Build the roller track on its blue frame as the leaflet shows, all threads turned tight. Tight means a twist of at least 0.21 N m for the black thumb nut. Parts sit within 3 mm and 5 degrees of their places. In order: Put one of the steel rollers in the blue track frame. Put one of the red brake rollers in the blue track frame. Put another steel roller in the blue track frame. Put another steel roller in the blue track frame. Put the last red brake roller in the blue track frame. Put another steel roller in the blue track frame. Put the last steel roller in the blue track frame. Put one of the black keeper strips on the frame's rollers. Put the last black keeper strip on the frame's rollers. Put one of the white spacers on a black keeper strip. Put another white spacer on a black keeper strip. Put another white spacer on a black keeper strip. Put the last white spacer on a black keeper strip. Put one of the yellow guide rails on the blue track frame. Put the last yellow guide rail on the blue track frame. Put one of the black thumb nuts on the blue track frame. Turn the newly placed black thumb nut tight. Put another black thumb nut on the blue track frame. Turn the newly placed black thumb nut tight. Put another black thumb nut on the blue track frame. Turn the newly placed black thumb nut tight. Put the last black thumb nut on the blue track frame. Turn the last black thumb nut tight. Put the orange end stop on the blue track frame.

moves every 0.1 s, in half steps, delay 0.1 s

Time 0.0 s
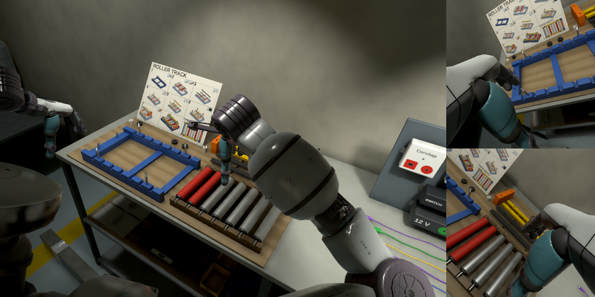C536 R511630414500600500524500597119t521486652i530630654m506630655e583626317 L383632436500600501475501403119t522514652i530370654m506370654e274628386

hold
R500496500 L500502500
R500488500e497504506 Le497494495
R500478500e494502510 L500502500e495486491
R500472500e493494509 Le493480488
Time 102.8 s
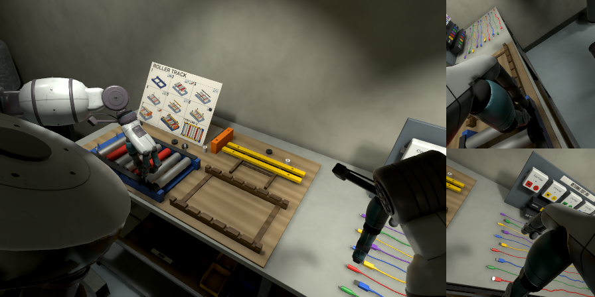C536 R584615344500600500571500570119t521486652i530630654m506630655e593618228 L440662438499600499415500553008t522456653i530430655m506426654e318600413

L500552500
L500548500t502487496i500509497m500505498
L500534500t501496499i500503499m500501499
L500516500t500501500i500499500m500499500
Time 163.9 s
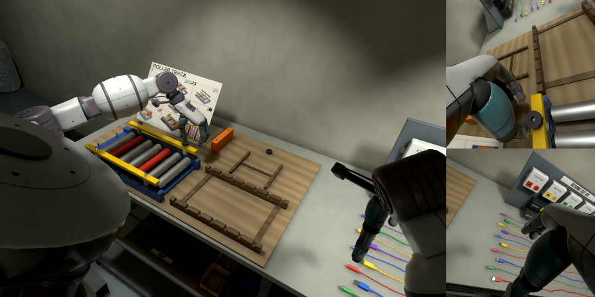C536 R584616344500600500571500570119t521486652i530630654m506630655e593618228 L480664489500600499403500523042t516476654i530414654m506415654e360625440

L512496449t504491499
L474498455t507494499
L449498476t505499500
L446502499t505504501
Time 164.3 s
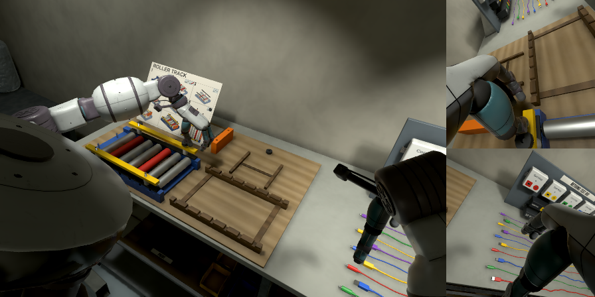C536 R584616343500600500571500570119t521486652i530630654m506630655e593618228 L481664480499600500403499523028t518463652i530414654m506415654e359625439

L459502524t503508502
L473504541t499509502
L497504546t496509501e518502508
L519502544t492506500e537504515
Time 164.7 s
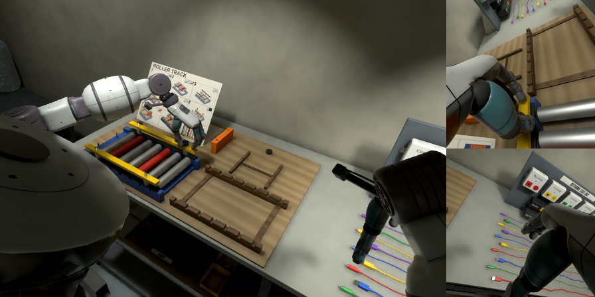C536 R584615343500600500571500570119t521486652i530630654m506630655e593618228 L473664484500600500403500523035t528470654i530414654m506415654e353623437

L538502529t492501500
L547500509t493496499
L547500482t496493499
L542498457t500490499
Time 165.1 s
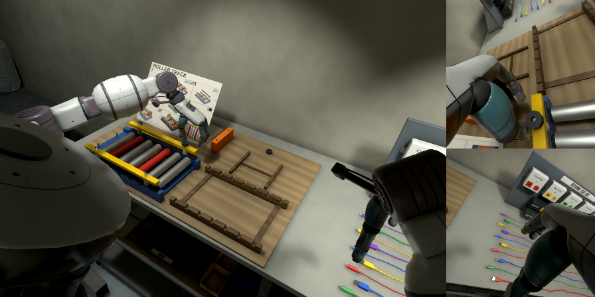C536 R584616344500600500571500570119t521486652i530630654m506630655e593618228 L480664489500600499403500523043t517478654i530414654m506415654e361625440

L514498448t504490500
L475498454t508493500
L449498476t505498500
L446500499t504503501
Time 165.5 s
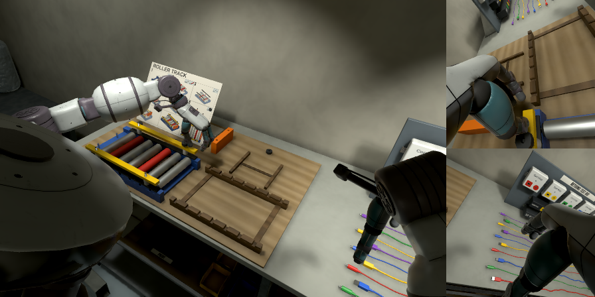C536 R585616343500600500571500570119t521486652i530630654m506630655e593618228 L481664480499600500403499523029t519464652i530414654m506415654e359625439

L458502523t503507501
L473502541t499509501
L497504546t496509501e518502508
L519502544t492506501e537504515
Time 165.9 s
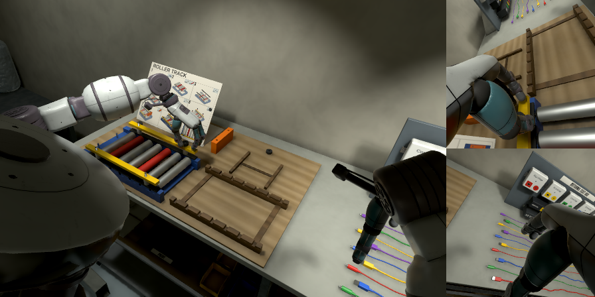C536 R584615343500600500571500570119t521486652i530630654m506630655e593618228 L473664484500600500403500523035t528470653i530414654m506415654e353623437

L538502529t492500500
L547500509t493495499
L549500481t496492499
L542498457t500491499
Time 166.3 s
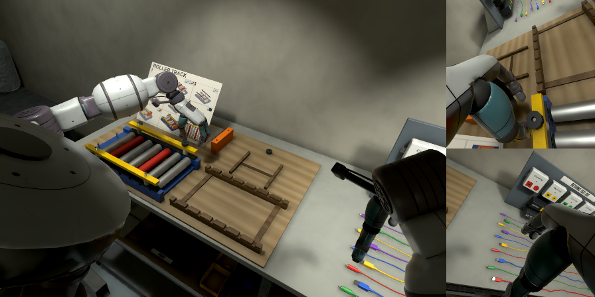C536 R584616344500600500571500570119t521486652i530630654m506630655e593618228 L480664489500600499403500523042t517477654i530414654m506415654e360625440

L512498449t504491499
L475498454t507494500
L450498478t505499500
L446500499t504503501
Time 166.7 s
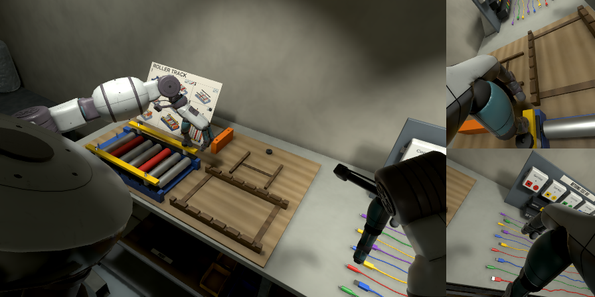C536 R584616343500600500571500570119t521486652i530630654m506630655e593618228 L481664480499600500403499523030t519464652i530414654m506415654e359625439

L453502523t502506501
L459502540t498508501
L473502537t496508501
L487500521t495506501
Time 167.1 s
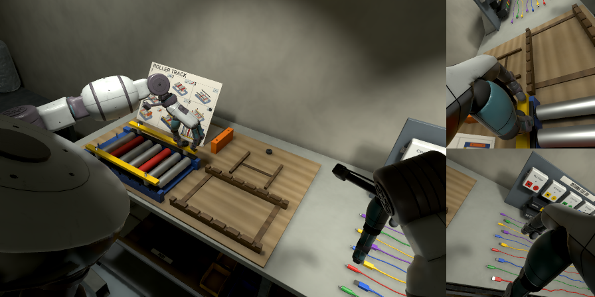C536 R584615343500600500571500570119t521486652i530630654m506630655e593618228 L471664485500600500403500523034t525469653i530414654m506415654e352623436

Lt498501500
Lt499499500
Lt500498500
L500500500t500498500
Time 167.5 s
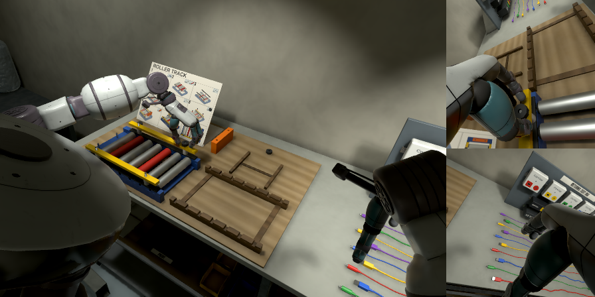C536 R584615344500600500571500570119t521486652i530630654m506630655e593618228 L471664486500600500403500523036t521471653i530414654m506415654e352623437

L506502506e506498503
L526502520e528502512
L544500528
L556500516
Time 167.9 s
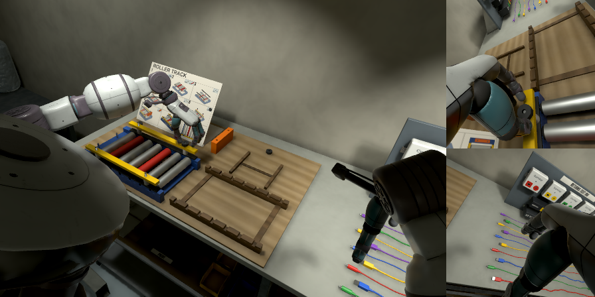C536 R584615344500600500571500570119t521486652i530630654m506630655e593618228 L473664488500600500403500523038t522472654i530414654m506415654e354623437

L557500494t500496499
L551500465t502494499
L530500445t503494499
L489498442t504496500
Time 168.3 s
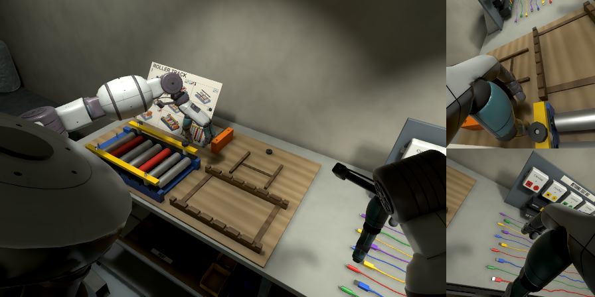C536 R584616344500600500571500570119t521486652i530630654m506630655e593618228 L484664486499600500403500523035t520470653i530414654m506415654e363626441

L454498457t501500500
L441500486
L448500514t500502500
L466502536
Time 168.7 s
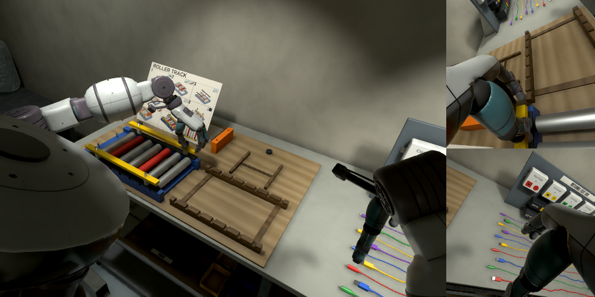C536 R584615343500600500571500570119t521486652i530630654m506630655e593618228 L476664479500600501403500523033t523467653i530414654m506415654e354624437

L486502548e510496506
L512502548t497502500
L533500541t495500500
L549502520t495497500
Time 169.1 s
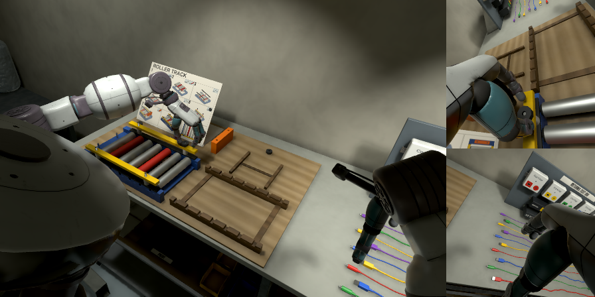C536 R584615343500600500571500570119t521486652i530630654m506630655e593618228 L474664488500600500403500523039t524474654i530414654m506415654e355623438

L555500495t497494500
L551498465t499493499
L533498446t502492499
L492498442
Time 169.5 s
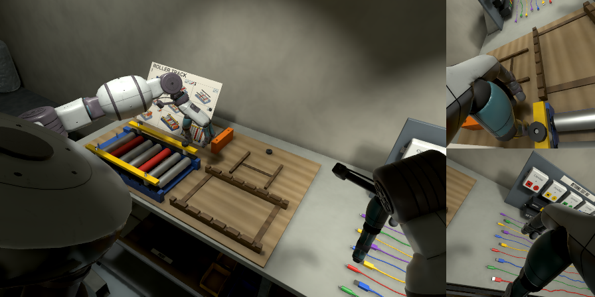C536 R584616344500600500571500570119t521486652i530630654m506630655e593618228 L484664486500600500403500523035t517470653i530414654m506415654e363626441

L457498458t503500500
L441500486
L448500514t501503501
L466502536e485488495
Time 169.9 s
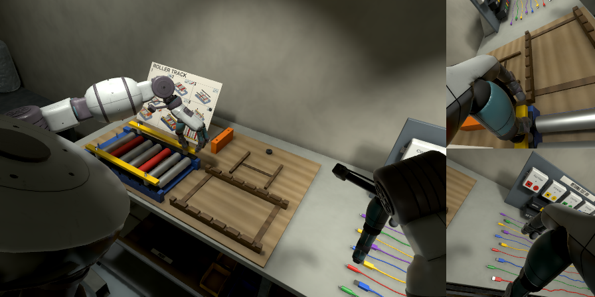C536 R584615343500600500571500570119t521486652i530630654m506630655e593618228 L476664479500600501403500523032t522467653i530414654m506415654e354624437

L487502549t499503500
L511502551t498502500
L533502541t496500499
L549500520t495497499
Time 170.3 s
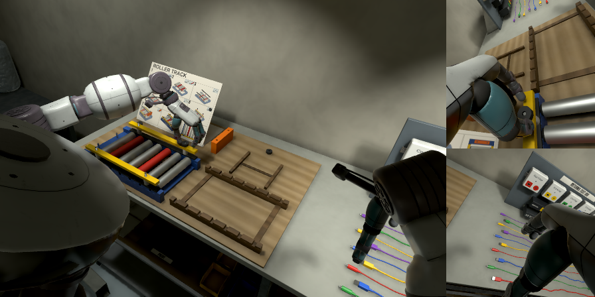C536 R584615343500600500571500570119t521486652i530630654m506630655e593618228 L474664488500600500403500523040t524475654i530414654m506415654e355623438

L555500495t496494499
L551498465t500493499
L533498446t502494500
L493498444t504495500
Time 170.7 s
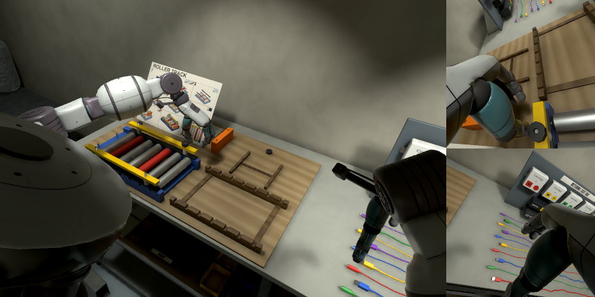C536 R584616344500600500571500570119t521486652i530630654m506630655e593618228 L484664486500600500403500523035t518470653i530414654m506415654e363626441

L456498461t503499500
L442500488t502502500
L450500513
L466502536t499504501e485490495
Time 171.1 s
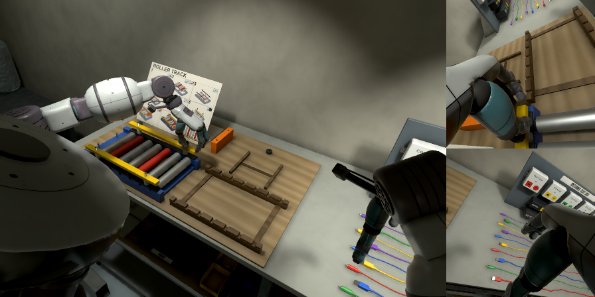C536 R584615343500600500571500570119t521486652i530630654m506630655e593618228 L476664480500600501403500523032t522467653i530414654m506415654e354624437

L486502548
L511502551
L534502543t495500500
L549500520t496497499
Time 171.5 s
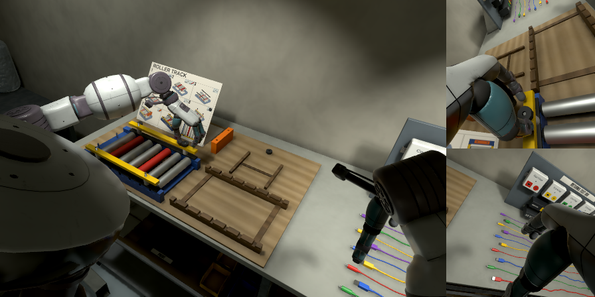C536 R584615343500600500571500570119t521486652i530630654m506630655e593618228 L474664488500600500403500523040t523474654i530414654m506415654e355623438

L555498495t497494499
L551498465t500493499
L533498446t502495499
L493498444t503497500
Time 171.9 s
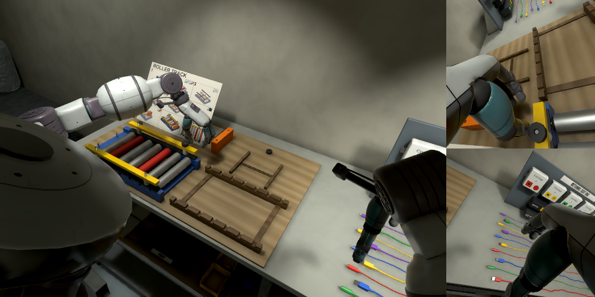C536 R584616344500600500571500570119t521486652i530630654m506630655e593618228 L484664486500600500403500523035t518469653i530414654m506415654e363626441

L456498461t502500500e442478481
L441500486t502502500
L445500513t501502500
L457504537
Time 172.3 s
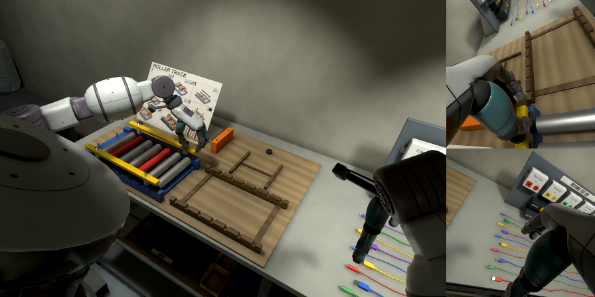C536 R584615343500600500571500570119t521486652i530630654m506630655e593618228 L476664479500600501403500523033t522468653i530414654m506415654e354623437

L472502544498490501500t499500500i500502500m500502500
L488502530500460500500t499498500i500501500m500501500
L495500512500432500500t500491498i500505499m500503499
L498498497502420499500t501484496i500510497m500505498
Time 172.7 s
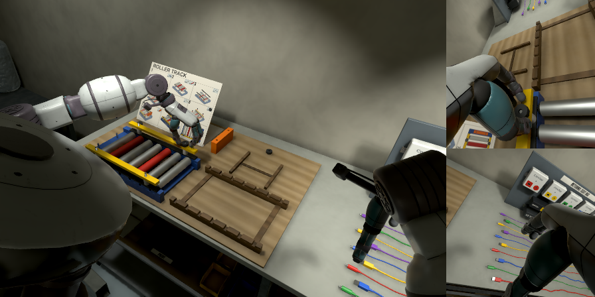C536 R584616344500600500571500570119t521486652i530630654m506630655e593618228 L471664487500600500400500505032t521468653i530415654m506416654e350622436

L500496496502418499500t501485497
L503498498502420499500t502489498i500505499
L505500501502422499500t501498500i499502500m500501500
L505500501502422499500t501501501i499499501m500500501
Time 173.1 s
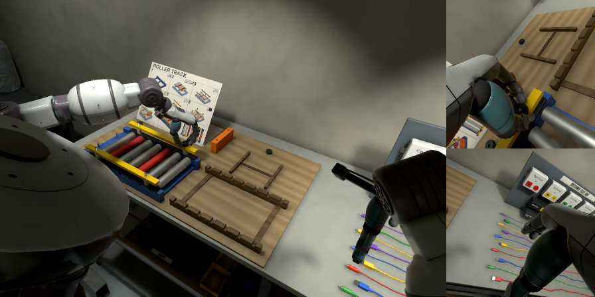C536 R584615343500600500571500570119t521486652i530630654m506630655e593618228 L470664486500600499413499451021t521461652i530421653m506419653e342618432

L505500501502418499500t501503501i499497501m500499501e522522510
L504500502503410501500e541542518
L502500503503414501500t501496499i500503500m500502500
L503498501503444501500t502486497i500509498m500505499
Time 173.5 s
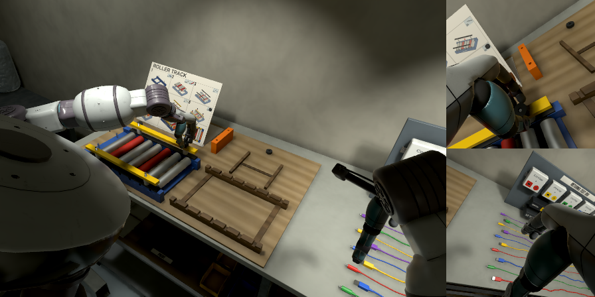C536 R584615344500600500571500570119t521486652i530630654m506630655e594618228 L471664486501600500455500411026t521465653i529418654m506419654e345622433

Lt503475492i500515495m500508497
Lt504473491i500515495m500508497
L501500502501512502500t504473491i500516495m500508497
L501500502500546500500t503474491
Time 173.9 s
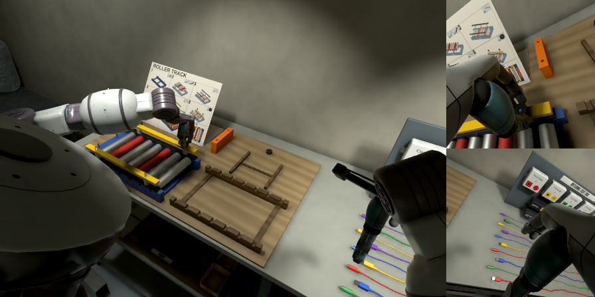C536 R584615344500600500571500570119t521486652i530630654m506630655e594618228 L471664486501600500470501405020t521462652i530422653m506422653e350625435

L500500500500578500500e453468479
L498500501500588500500t503473491
L498498501499586498500
L500500500499582498500
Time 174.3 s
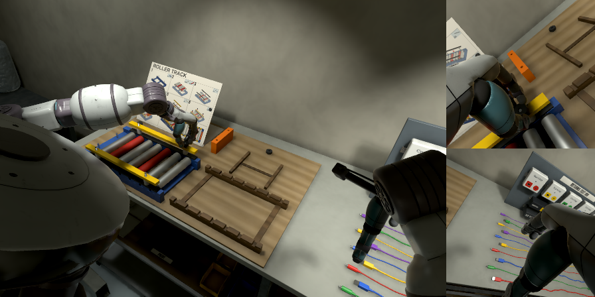C536 R584615343500600500571500570119t521486652i530630654m506630655e593618228 L471664486500600501428500431019t521462652i530422654m505422653e343621432

L501500502499580498500
L501500502499580498500
L500500500499582498500e533512518
L500500500498586501500
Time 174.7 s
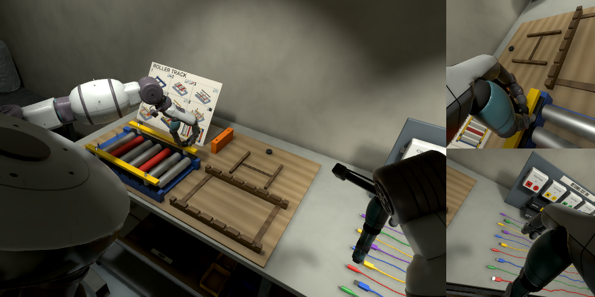C536 R584615344500600500571500570119t521486652i530630654m506630655e593618228 L470664486500600501402500479019t522462653i530422654m505422653e343621432

L502500499498592501500
L502500499498598501500
L502500499498608501500
L502500499498604501500t499474491i499518494e612524537
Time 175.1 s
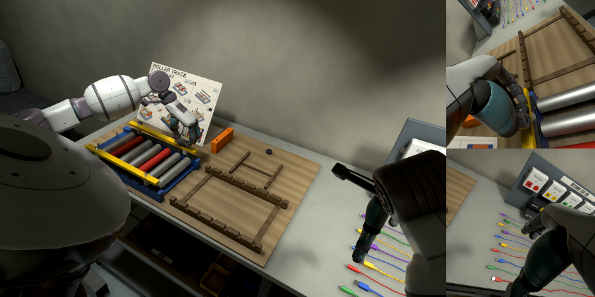C536 R584615344500600500571500570119t521486652i530630654m506630655e593618228 L470664487500600501409500542019t524461653i530421654m505423653e355626437

L503498498498566501500
L503498498498526501500t495476491
hold
hold
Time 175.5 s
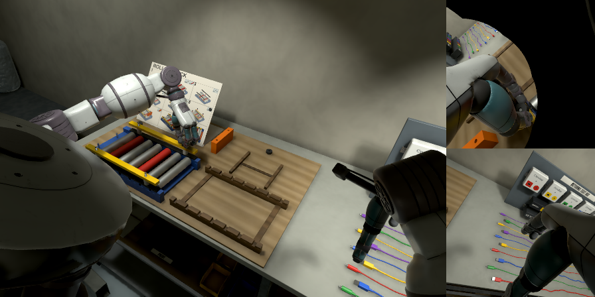C536 R584616344500600500571500570119t521486652i530630654m506630655e594618228 L470664487500600500432500573016t528460653i530422654m505425653e369629442

L502498496501494502500t495484495i500512496m501503499
L502500496501482502500t499496499i500503499m500501500
L502500496500466500500t500501500i500499500m500499500
L502500496500450500500
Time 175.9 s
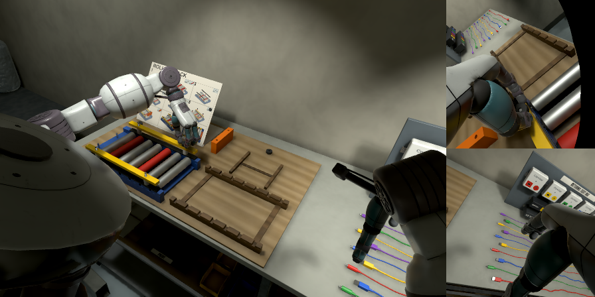C536 R584615344500600500571500570119t521486652i530630654m506630655e593618228 L470664487499600500425499567019t527462653i530421654m505424653e368629442

L502500496500428500500t500499500i500499500m500499500
L501500497499410498500t501499500i500499500m500499500
L502500499501406497500t501500499i500497500m500497500e410462465
L502498499502410496500m500497500
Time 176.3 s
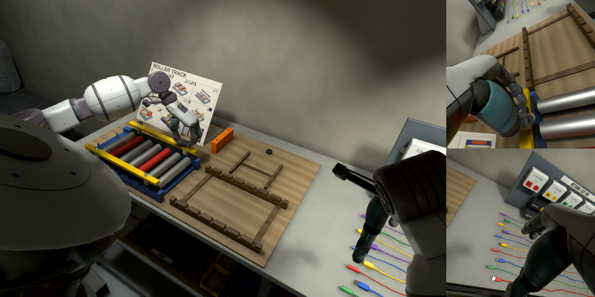C536 R584616344500600500571500570119t521486652i530630654m506630655e593618228 L470664486498600499402499519022t527463653i530420654m505422653e355626437

L502498499502416496500t500501499i500499500
L502500499501420497500
L503500501502420499500
L503500501502428499500t494501501m501499501
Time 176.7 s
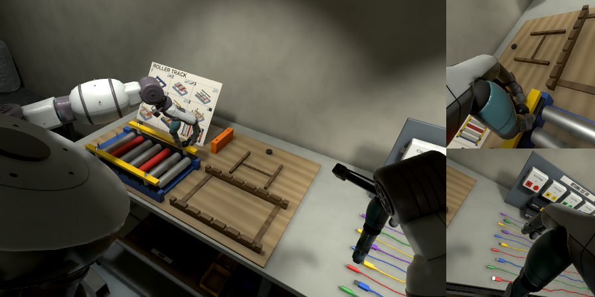C536 R584615343500600500571500570119t521486652i530630654m506630655e593618228 L471664486500600499408499461025t528464652i530418654m505420653e343620432

L502500499502454499500t494499501i500503500m501502501
L500500500502482499500t495498501m501503501
Lt498496500i500503500m501504500
Lt499501500i500503500m500501500
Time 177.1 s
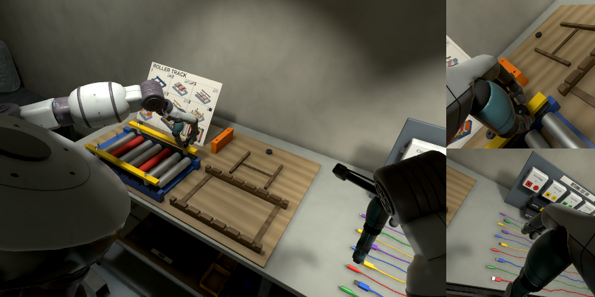C536 R584615343500600500571500570119t521486652i530630654m506630655e593618228 L471664486501600500422500438023t522464653i530420654m506421654e342620432

Li500503501m500499500
Li500504500
Lt500493498i500502499m500502499
Lt501484496i500507497m500505498
hold
L500500500500508500500t501485497i500507498
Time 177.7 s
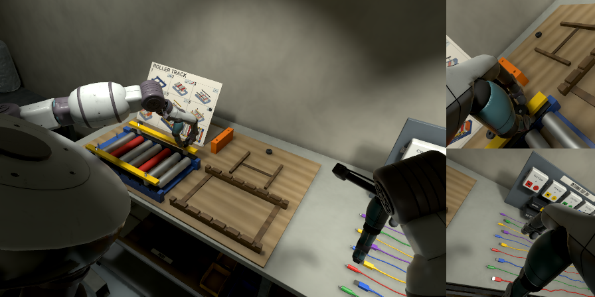C536 R584615344500600500571500570119t521486652i530630654m506630655e593618228 L471664486500600500422500438020t522463653i530423654m506422654e342620432

L500500500500534500500t501483495i499509497m501505498
L498500501500562500500t501481494i499511496m501506498
L498500501500576500500t501477492i499515495m501508497
L500500500500580500500t499475491i500518493
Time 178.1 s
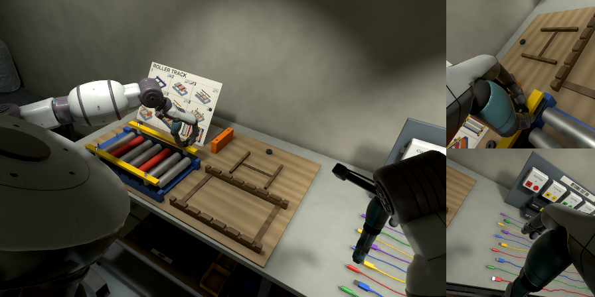C536 R584615344500600500571500570119t521486652i530630654m506630655e593618228 L471664486500600500407500462018t526461653i529422654m506423653e342620432

L500500500498582501500t496475491i500520493e543518521
L500500500498590501500t494475491
L499500503498598501500t492476491i499517494m501507497
L499500503498604501500
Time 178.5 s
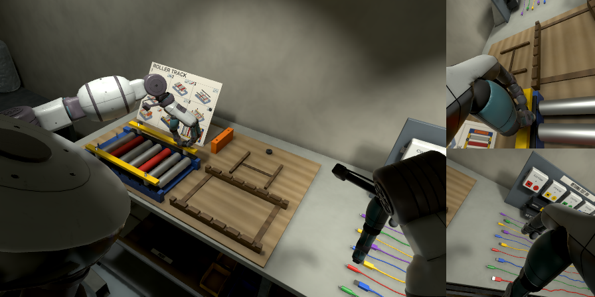C536 R584615343500600500571500570119t521486652i530630654m506630655e593618228 L470664486500600501402500521015t530459652i530424654m505424653e350623435

L501500502498604501500t489477492i500518494e609526536
L500500500498578501500
L502500499499540503500t487477491m501508497
hold
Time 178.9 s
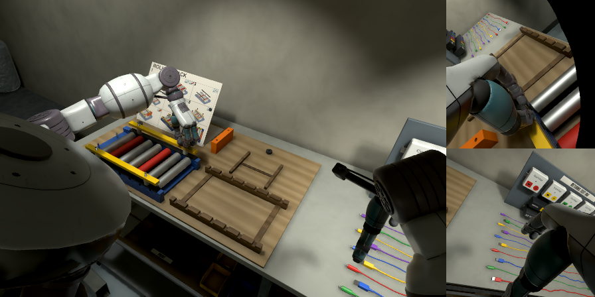C536 R584615344500600500571500570119t521486652i530630654m506630655e593618228 L470664486501600500431501572013t531458652i531425654m506423653e367629441

Lt486478491i499514495
Lt494481493i499512495m501508497
L506502506501494502500t495491497i499505498m501504498
L506502506501488502500t501500500i500499500m500501500
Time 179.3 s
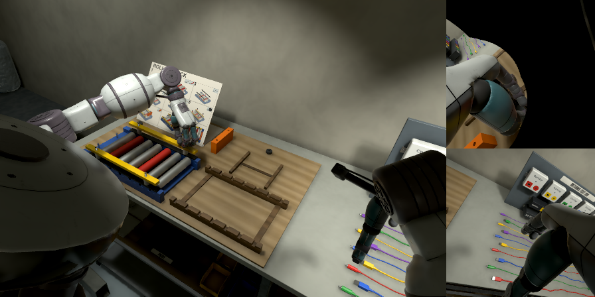C536 R584615343500600500571500570119t521486652i530630654m506630655e593618228 L470664486500600500432500574012t530458652i531427653m505423654e369629442

L505502504500480500500t500501500m500499500
L505502504500476500500i500499500
L502500503500470500500t498500500i500499500m500499500
L501498502500468500500t498501500i500498500m500498500
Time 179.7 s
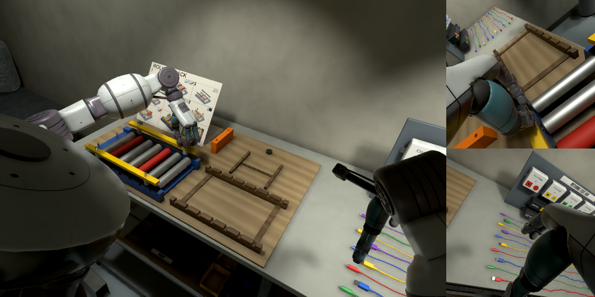C536 R584615343500600500571500570119t521486652i530630654m506630655e593618228 L470664486500600500423500564018t532461653i531425654m506422654e366629441

L503476501500474500500t496505500i500494500m500494500
L508444502500484500500t492508500i499491501m500493500
L525440506502482499500t492507500
L545468513500470500500m500498501e516490507
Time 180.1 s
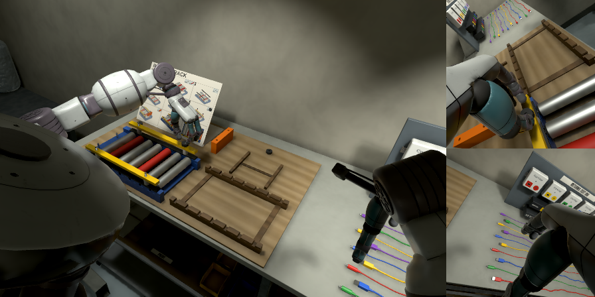C536 R584615344500600500571500570119t521486652i530630654m506630655e593618228 L471657486500600500414500551031t526467653i530417654m506415654e363627440

L560498516500462500500t497501500e521496508
L564512518500460500500
L563516516502460499500
L561518517502460499500t499500500
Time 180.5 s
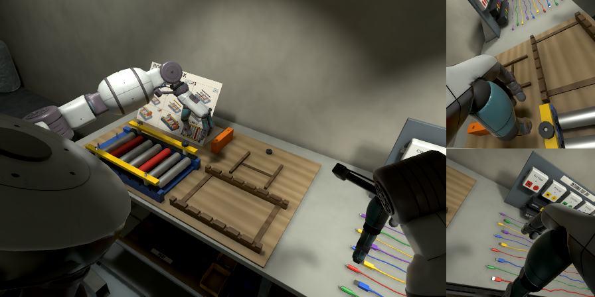C536 R584615344500600500571500570119t521486652i530630654m506630655e593618228 L483656490499600499404500527035t522469653i530415655m505414655e367626442

L563518516502460499500
L563518516502458499500
L565518515502458499500
L565520515502460499500
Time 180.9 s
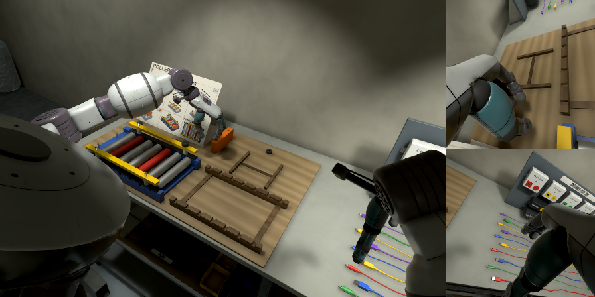C536 R584615344500600500571500570119t521486652i530630654m506630655e593618228 L496659493500600499400500498035t522470653i530415655m505414655e373628443

L563518516502460499500
L563518516502460499500e539502507
L564518518502458499500
L563518516503458501500
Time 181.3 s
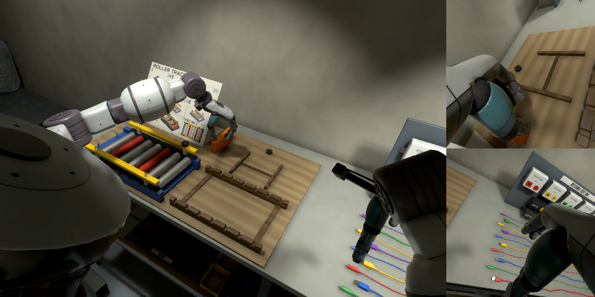C536 R584615344500600500571500570119t521486652i530630654m506630655e593618228 L509662496500600499404500471035t522470653i530415655m506414655e381630445

L565518515503460501500
L564518518503460498500
L564520518502460499500
L563520516503458501500
